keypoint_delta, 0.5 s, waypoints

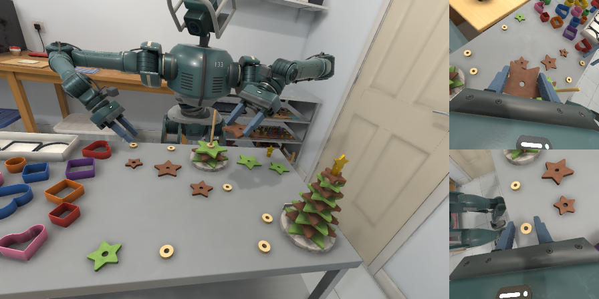R -271 359 639, 71 70 1, 1 0 -100, 40. L 71 223 522, -54 70 -47, -66 1 75, 59. Base. Camera 1205, 7 50 86, 99 -15 0

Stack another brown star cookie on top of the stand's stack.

R500500500500500500500500500 L443455559498499517480500514 B500500500
